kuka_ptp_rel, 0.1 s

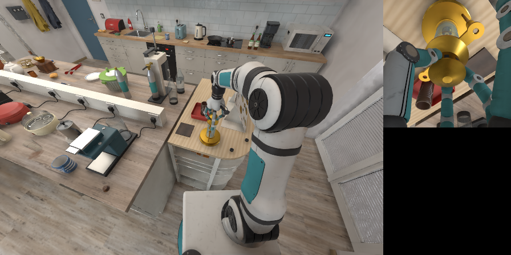R joints -4 17 101 0 62 -56, 577 37 219, -1 0 -100, 49 87 -1, 35, tips 0 -25 146, 90 -29 145, 15 20 147, -15 21 147, -98 -32 141. Torso joints 735. Base. Camera 21 186 777, 65 -2 -76, -2 -100 0

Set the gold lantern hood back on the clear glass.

PTP_REL {A1 -0.02, A2 0.09, A3 0.20, A4 0.00, A5 -0.30, A6 0.02}
GRIP(20.0)
